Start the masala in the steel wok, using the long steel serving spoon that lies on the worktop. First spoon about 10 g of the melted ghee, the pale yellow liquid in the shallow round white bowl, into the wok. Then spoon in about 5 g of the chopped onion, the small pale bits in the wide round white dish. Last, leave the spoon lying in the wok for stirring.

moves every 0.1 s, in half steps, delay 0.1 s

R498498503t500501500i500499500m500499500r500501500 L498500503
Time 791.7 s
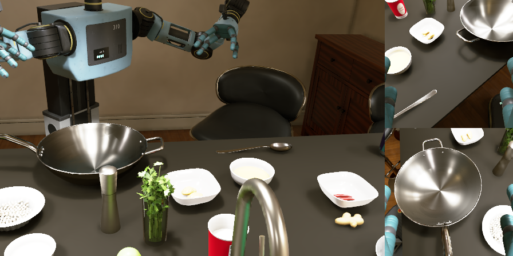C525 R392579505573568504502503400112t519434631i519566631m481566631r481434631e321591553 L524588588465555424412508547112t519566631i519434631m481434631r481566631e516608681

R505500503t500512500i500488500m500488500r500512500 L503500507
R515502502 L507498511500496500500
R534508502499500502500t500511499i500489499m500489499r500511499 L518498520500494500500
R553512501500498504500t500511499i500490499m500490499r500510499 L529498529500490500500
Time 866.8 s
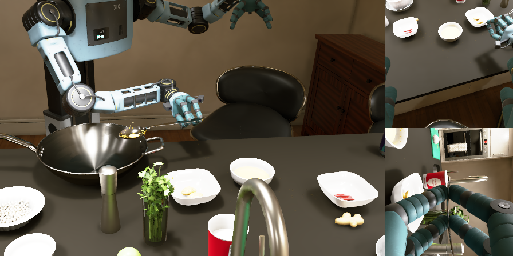C525 R505628534540506409493401490000t518493630i519505630m481506631r481494630e415623549 L556570623498555416401508508112t519566631i519434631m481434631r481566631e509586706

R426490460513522459500e453520500
R426476465515520448500e446524505
R425462466514516441500e438528514
R418444469516514430500
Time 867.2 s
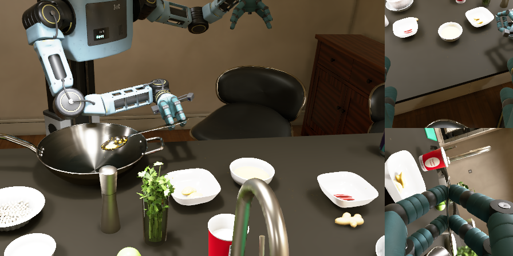C525 R492627528529507405468407484000t518493630i519505630m481506631r481494630e405628548 L556570623498555416401508508112t519566631i519434631m481434631r481566631e509586706

R413434471516512423500e428522508
R404432470515510420500e420518508
R400436473514508422500
R402442474512508430500
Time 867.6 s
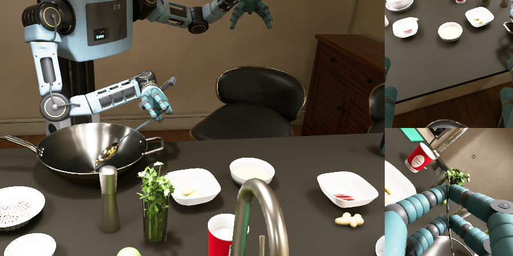C525 R480618524526505404436426479000t518493630i519505630m481506631r481494630e396630549 L556570623498555416401508508112t519566631i519434631m481434631r481566631e509586706

R408452478510506436500
R421464480509506447500
R437476485506504459500
R455484489505504473500
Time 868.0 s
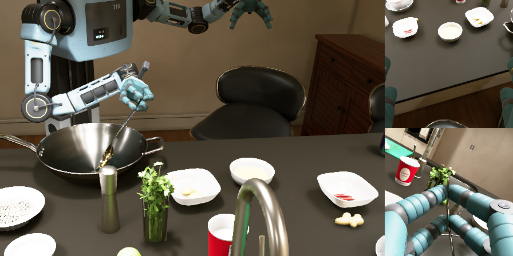C525 R464609520524501403412458477000t518493630i519505630m481506631r481494630e381630548 L556570623498555416401508508112t519566631i519434631m481434631r481566631e509586706

R471492494503502483500
hold
hold
hold
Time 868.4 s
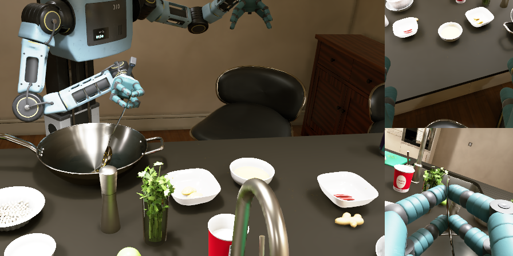C525 R460608519523501403408467478000t518493630i519505630m481506631r481494630e378630548 L556570623498555416401508508112t519566631i519434631m481434631r481566631e509586706

hold
hold
hold
R498500499
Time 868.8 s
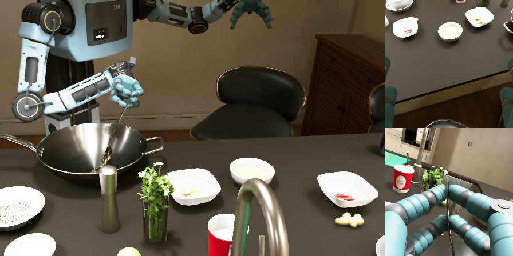C525 R460608519523501403408467478000t518493630i519505630m481506631r481494630e378630548 L556570623498555416401508508112t519566631i519434631m481434631r481566631e509586706

hold
hold
hold
hold
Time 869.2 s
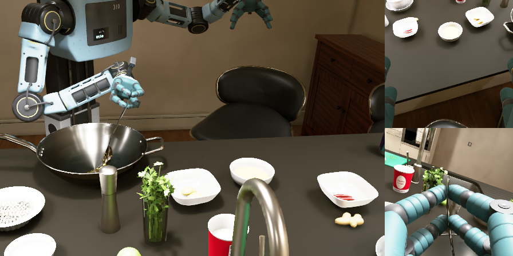C525 R460608519523501403408467478000t518493630i519505630m481506631r481494630e378630548 L556570623498555416401508508112t519566631i519434631m481434631r481566631e509586706

hold
hold
hold
hold
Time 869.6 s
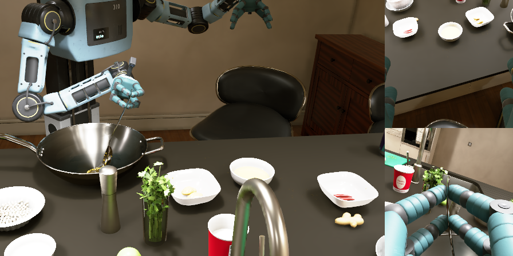C525 R460608519523501403408467478000t518493630i519505630m481506631r481494630e378630548 L556570623498555416401508508112t519566631i519434631m481434631r481566631e509586706

hold
hold
hold
hold
